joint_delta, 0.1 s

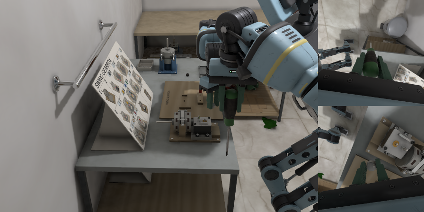R joints 126 16 -85 109 -87 95 -35, 427 -8 95, 0 0 -100, 79 61 0, 24. L joints 162 62 -94 103 116 -114 127, 440 349 299, -1 0 -100, 99 -16 -1, 31. Torso joints 290. Base. Camera 596 1053 721, 3 -86 -51, -100 -2 -3

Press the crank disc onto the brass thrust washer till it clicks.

R500482508477500508325476 L500500500500500500500469 B500500500
